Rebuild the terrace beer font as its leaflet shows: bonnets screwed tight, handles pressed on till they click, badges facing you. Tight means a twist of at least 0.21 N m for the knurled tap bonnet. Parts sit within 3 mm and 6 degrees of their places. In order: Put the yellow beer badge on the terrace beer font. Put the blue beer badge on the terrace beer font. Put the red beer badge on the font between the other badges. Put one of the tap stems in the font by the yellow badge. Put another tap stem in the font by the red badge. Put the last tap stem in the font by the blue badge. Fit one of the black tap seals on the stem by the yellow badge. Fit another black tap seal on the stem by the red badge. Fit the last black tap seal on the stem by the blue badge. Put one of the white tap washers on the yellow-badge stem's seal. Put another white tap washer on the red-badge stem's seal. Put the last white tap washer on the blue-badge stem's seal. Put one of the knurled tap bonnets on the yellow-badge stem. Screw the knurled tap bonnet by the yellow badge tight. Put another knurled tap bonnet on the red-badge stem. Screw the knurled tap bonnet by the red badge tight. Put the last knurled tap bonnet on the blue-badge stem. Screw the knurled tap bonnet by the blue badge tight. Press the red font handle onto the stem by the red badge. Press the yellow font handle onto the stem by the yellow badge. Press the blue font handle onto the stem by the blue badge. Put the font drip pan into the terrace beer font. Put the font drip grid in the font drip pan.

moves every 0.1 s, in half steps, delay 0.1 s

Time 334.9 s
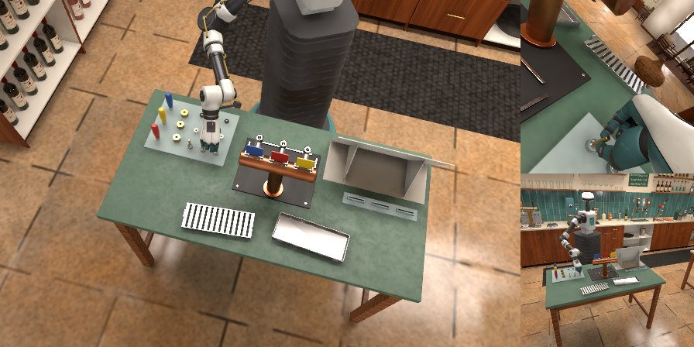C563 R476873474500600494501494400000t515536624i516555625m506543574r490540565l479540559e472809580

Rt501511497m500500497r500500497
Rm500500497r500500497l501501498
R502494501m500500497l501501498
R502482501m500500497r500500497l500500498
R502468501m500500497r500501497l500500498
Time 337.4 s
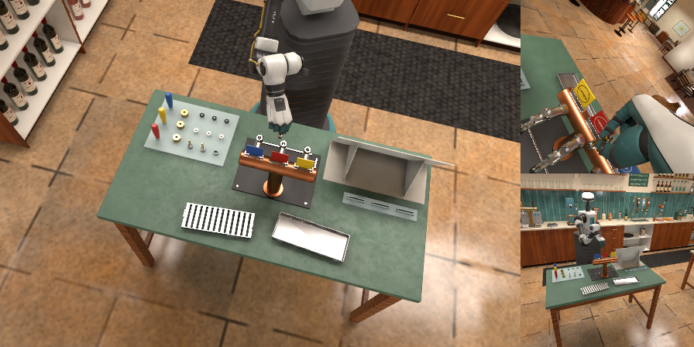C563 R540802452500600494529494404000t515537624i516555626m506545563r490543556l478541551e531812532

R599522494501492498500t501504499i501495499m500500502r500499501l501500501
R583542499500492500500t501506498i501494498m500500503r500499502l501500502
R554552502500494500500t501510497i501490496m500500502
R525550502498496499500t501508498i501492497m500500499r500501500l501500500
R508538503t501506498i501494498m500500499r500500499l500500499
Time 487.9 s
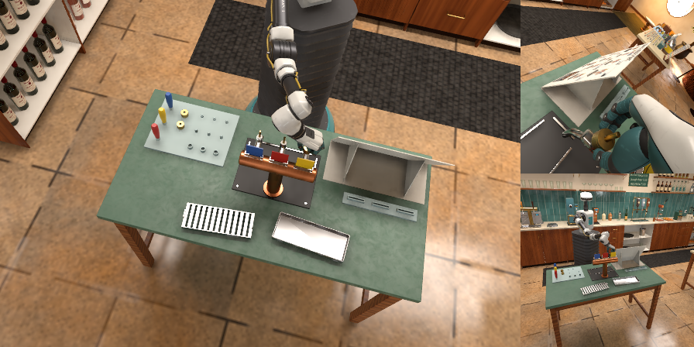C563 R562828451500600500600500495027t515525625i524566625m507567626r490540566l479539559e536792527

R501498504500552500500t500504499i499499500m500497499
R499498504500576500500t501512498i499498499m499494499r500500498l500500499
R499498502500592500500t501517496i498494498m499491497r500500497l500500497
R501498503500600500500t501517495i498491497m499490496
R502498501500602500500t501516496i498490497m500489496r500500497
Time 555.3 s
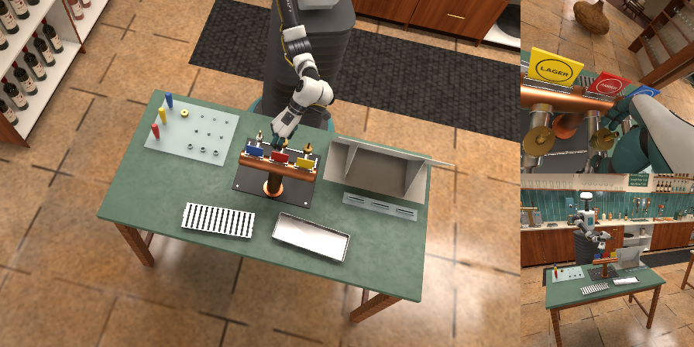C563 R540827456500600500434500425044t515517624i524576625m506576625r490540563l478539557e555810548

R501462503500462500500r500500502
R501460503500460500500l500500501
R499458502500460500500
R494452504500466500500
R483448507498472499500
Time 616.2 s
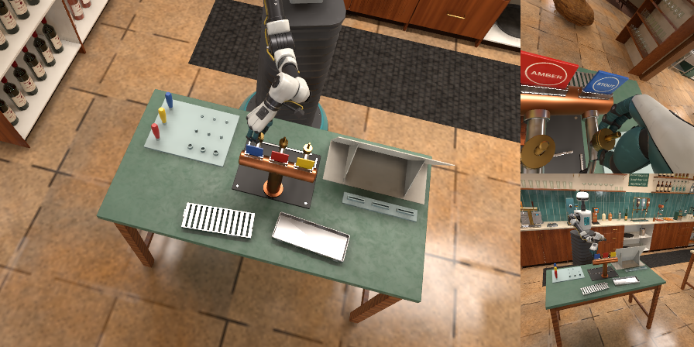C563 R518829462500600500422500438022t510528624i525564625m506565625r490543556l478541551e538808553

R501496503500516500500
R501496503500516500500
R501496503500496500500t514534486i496484494
hold
R501496503
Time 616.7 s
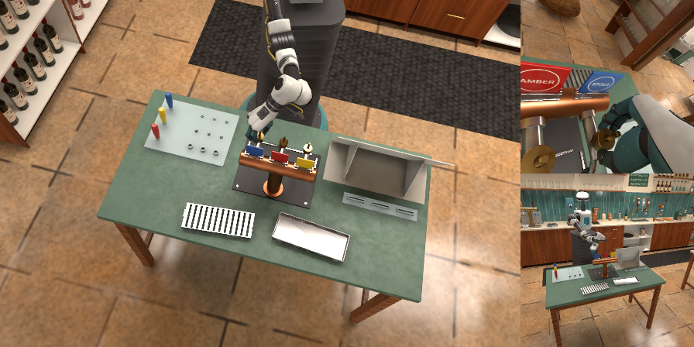C563 R518829462500600500419500442022t511527624i524565625m505565625r490543556l478541551e538807552

hold
Rt514534485i497483494
hold
hold
hold
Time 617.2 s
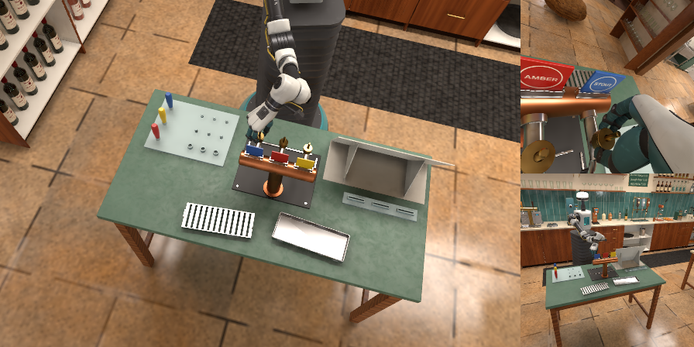C563 R518829462500600500419500441022t516528624i524565625m505565625r490543556l478541551e538807552

Rt509533486
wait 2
R501496503500514500500
R501496503500524500500
R501496503499520502500
hold
R501496503500504500500
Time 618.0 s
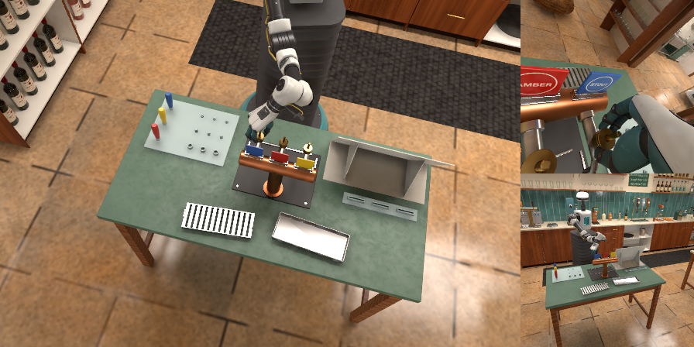C563 R518829462499600499413499450022t515528624i524565625m505565625r490543556l478541551e539805551

hold
hold
Rt505518495i498491497m500492497
R501494503t500501500i500499500m500499500
Rt500498500i500502500m500502500
Rt501496500i500504500m500504500
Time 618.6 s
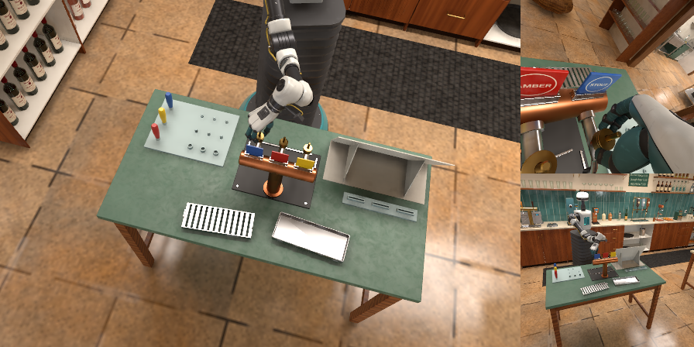C563 R518829461500600500413499451026t513525624i525566625m505567626r490543556l478541551e539805551

Rt502491500i500511500m500510500r500499502l500499501
Rt502491500i499512500m500508500r500497503l501497503
Rt501494500i499506500m501505500r500498506l500498505
Rt500499500r500499504l500499503
Rr500500503l500500502
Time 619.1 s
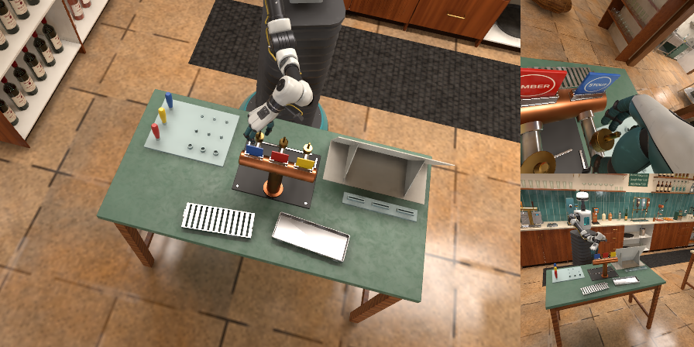C563 R518829462499600500413499451044t515517624i524576625m506575626r490540561l478539555e539805551

R503496503r500500502l500501503
Rt500501500r500500502
Rr500500502
Rr500500502l501500502
Rr500500502
R503492503500494500500r500500502
R503482503500484500500l500499501
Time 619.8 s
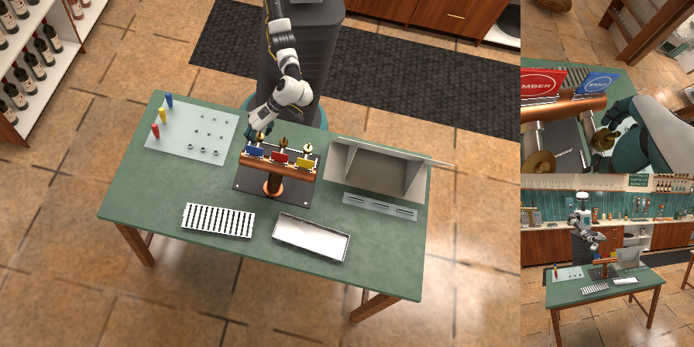C563 R518828462500600500413499451043t515518624i524576625m506575626r490540565l479540559e539805551

R501472503500474500500
R501466503500466500500
R501462503500462500500
R501460503500462500500
R497456503500466500500
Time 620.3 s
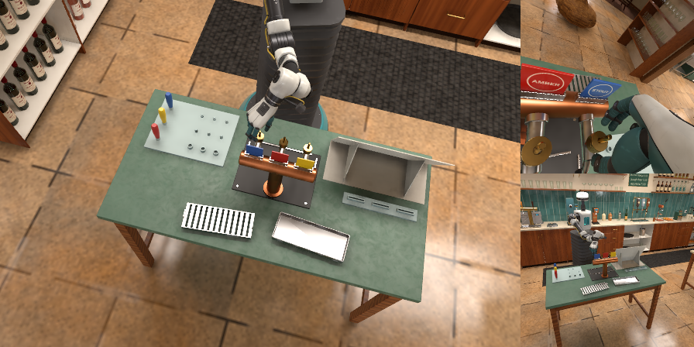C563 R518821462500600500430500429043t515518624i524576625m506575626r490540566l478539560e537807552

R489452507500474500500
R464456513500484500500
R427468521498490499500
R401486529498494499500
R392502532500494500500
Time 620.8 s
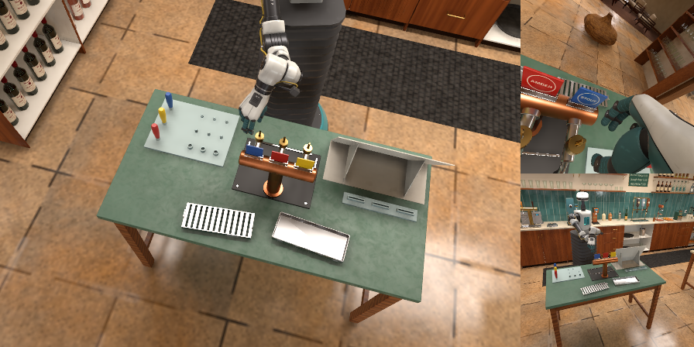C563 R507812464500600499443499418043t515518624i524576625m506575626r490540566l478539560e525809551

R393516535500494500500
R393524533500494500500
R395530534500494500500
R400532533500494500500
R400538533500492500500
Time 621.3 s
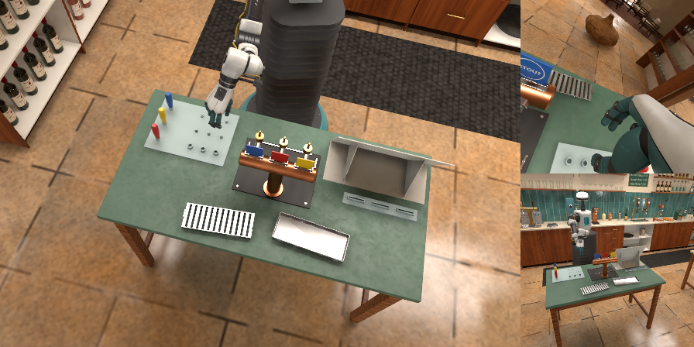C563 R478819473500600499448500414043t515518624i524576625m506575626r490540566l478539560e497815562

R400540531498492499500
R400542533497492501500
R400542533499492502500
R402542532499492502500
R400544531497490501500
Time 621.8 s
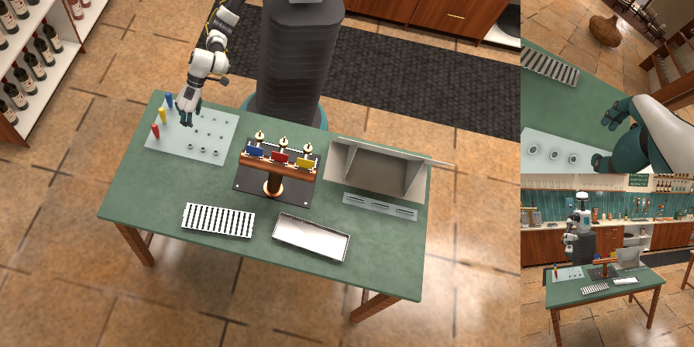C563 R451830480500600499455499411042t515518624i523576625m506575626r490540566l478539560e471811578

R402544532498490499500
R402542532500490500500
R403542530499490502500
R411538526497492501500
R426528523497494501500
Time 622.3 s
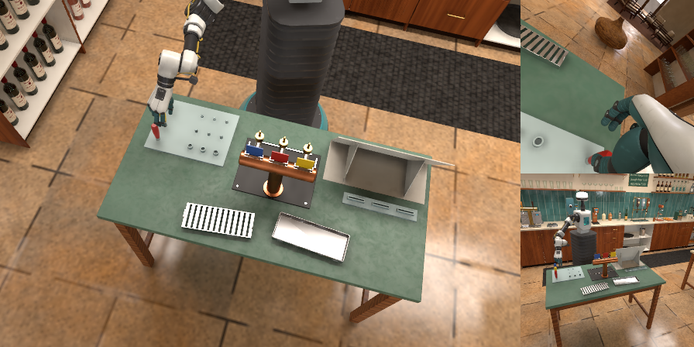C563 R425843488500600499464499407042t515518624i523576625m506575626r490540566l478539560e457802588

R452516517499494502500
R475506510
hold
hold
hold
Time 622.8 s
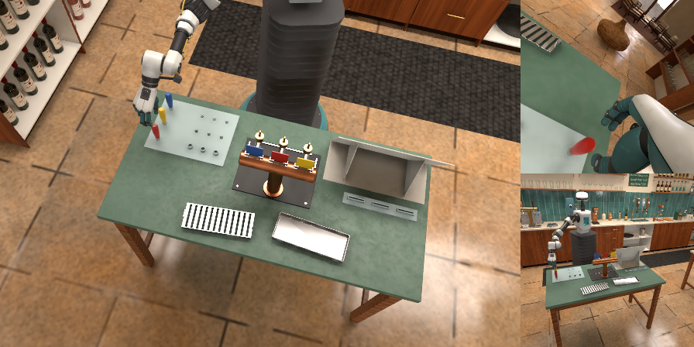C563 R416847491499600498467498406042t515518624i523576625m506575626r490540566l478539560e456800589

hold
R502512501t500504499i500499500m500498499l500500499
R501526498t501514498i500494499m500493498r500500498l500501498
R503534499t500506499i500498500m500497499r499500500l500500499
R503534499t501514497i499493499m500493498r500500498l501500498
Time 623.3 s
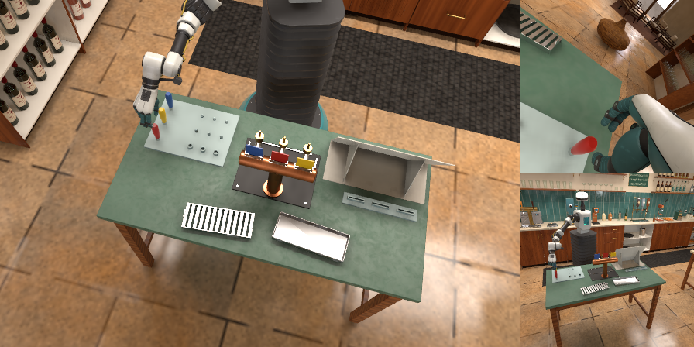C563 R415850490499600498467498406032t516525623i524572625m506571624r490540565l478539559e458802587

R502532501t499494501i500501500m500502501r500500501l501500501
R502524501i500501500
R503522503i501503501
R503522503r500500501
R501520503
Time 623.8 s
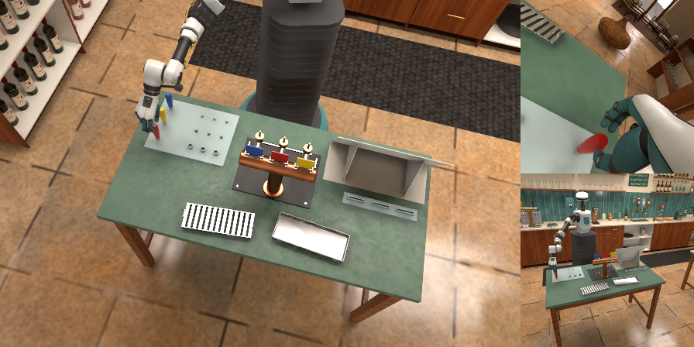C563 R415859490499600498467498406036t515522624i524573625m506572625r490540566l479539559e461805585

R504514501
R504506501
hold
R501496503
hold
Rt500505500i500494500m500496500
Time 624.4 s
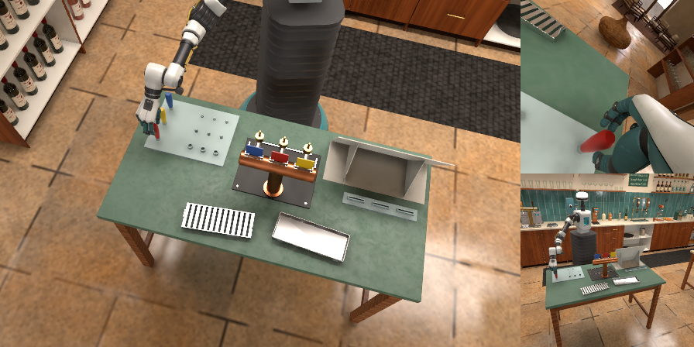C563 R415862490499600498467498406036t515521624i524573626m506572625r490540566l479539560e463806584

hold
R501498503i500494500m500495500
R501496503t500504500i500494500m500495500
Rt500504500i500494500m500496500
R504494501i500494500m500495500
